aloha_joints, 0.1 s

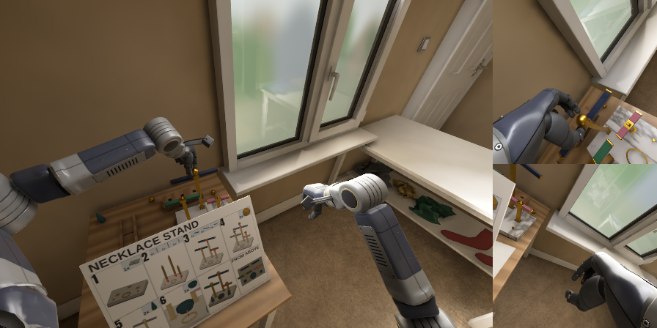R joints 41 40 -52 108 32 -91 11, 504 -164 930, 0 0 -100, 95 30 0, 11, tips 15 29 124, 15 65 125, 6 43 74, -10 40 66, -22 39 60. L joints 46 91 -88 85 62 -68 53, 611 241 989, -1 0 -100, -99 -16 1, 28, tips 15 -25 124, 24 -69 125, 6 -68 125, -10 -40 66, -21 -39 59. Torso joints 561. Base. Head 4 39. Camera 119 7 1433, 77 6 -63, 7 -100 0
[0.805, 1.594, -1.536, 1.481, 1.090, -1.190, 0.924, 0.29, 0.015, -0.025, 0.124, 0.024, -0.069, 0.125, 0.006, -0.068, 0.125, -0.010, -0.040, 0.066, -0.021, -0.039, 0.059, 0.715, 0.701, -0.916, 1.880, 0.562, -1.590, 0.185, 0.11, 0.015, 0.029, 0.124, 0.015, 0.065, 0.125, 0.006, 0.043, 0.074, -0.010, 0.040, 0.066, -0.022, 0.039, 0.060, 0.561, 0.000, 0.000, 0.000, 0.075, 0.685]

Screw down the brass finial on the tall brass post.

[0.655, 1.636, -1.577, 1.417, 1.003, -1.460, 1.416, 0.30, 0.015, -0.025, 0.124, 0.024, -0.069, 0.125, 0.006, -0.069, 0.125, -0.010, -0.040, 0.066, -0.021, -0.039, 0.059, 0.713, 0.707, -0.912, 1.881, 0.567, -1.596, 0.188, 0.11, 0.015, 0.029, 0.124, 0.016, 0.065, 0.125, 0.006, 0.043, 0.074, -0.010, 0.040, 0.066, -0.021, 0.039, 0.059, 0.558, 0.000, 0.000, 0.000, 0.075, 0.685]
